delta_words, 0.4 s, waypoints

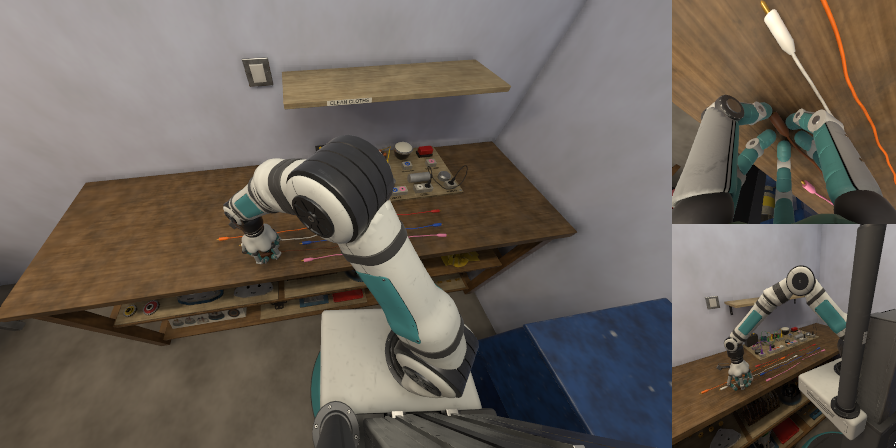R -238 704 374, 2 100 1, 99 -2 16, 38, tips 0 -37 146, 17 -6 147, 13 18 146, -13 18 147, -17 -6 147. Base. Camera 723, 0 81 58, 100 0 0

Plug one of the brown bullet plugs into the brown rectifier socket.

R down 3 open 1t500500500i500500500m500500500r500500500l500500500 B500500500
